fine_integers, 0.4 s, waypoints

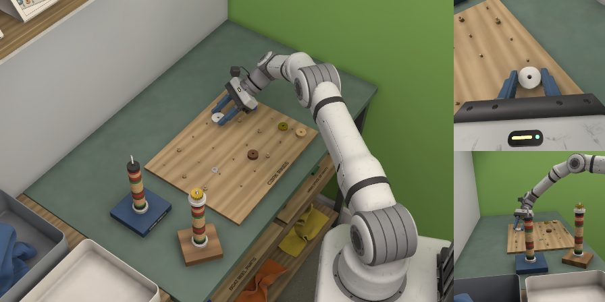R 521 -536 829, 63 44 -64, 57 -82 1, 41. Base. Camera 242 740 2175, 13 -64 -76, -98 -20 0
52137,-53563,82878,-25192,-7954,-11769,4109,0,0,0

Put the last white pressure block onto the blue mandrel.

52136,-53483,83861,-25226,-8038,-11778,138,37,-1,0
